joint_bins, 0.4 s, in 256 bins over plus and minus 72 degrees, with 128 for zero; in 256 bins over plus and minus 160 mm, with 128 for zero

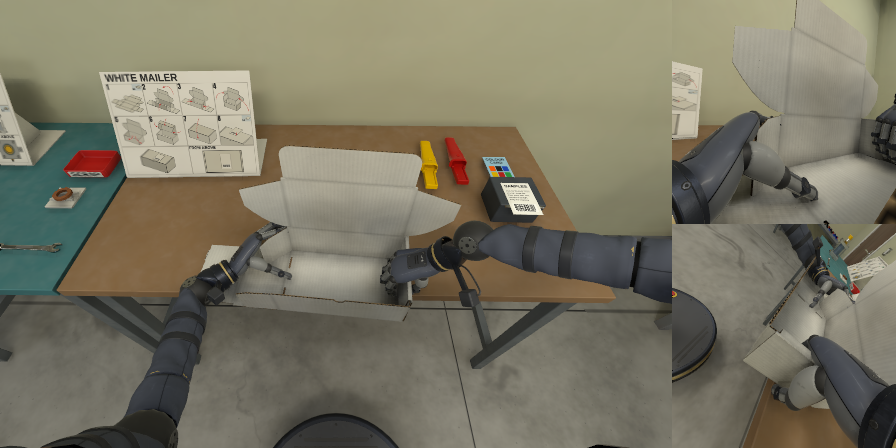R joints 64 49 -101 97 96 -34 -51, 441 -153 825, 3 -4 -100, 8 100 -4, 23, tips 15 28 124, 21 67 126, 4 66 125, -12 67 121, -28 69 109. L joints 9 8 4 63 111 -60 -71, 539 119 843, 22 -88 -42, -76 11 -64, 96, tips 30 13 123, 21 -107 124, 4 -106 125, -12 -107 122, -28 -105 102. Torso joints 777. Base. Head 0 52. Camera 118 1 1482, 62 0 -78, 0 -100 0

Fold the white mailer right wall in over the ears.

132 129 128 133 124 126 137 64 128 128 128 128 128 128 128 128 128 128 128 128 128 128 128 127 128 128 129 128 128 128 255 128 128 128 128 129 128 128 128 128 128 128 128 128 128 128 128 128 128 128 128 128
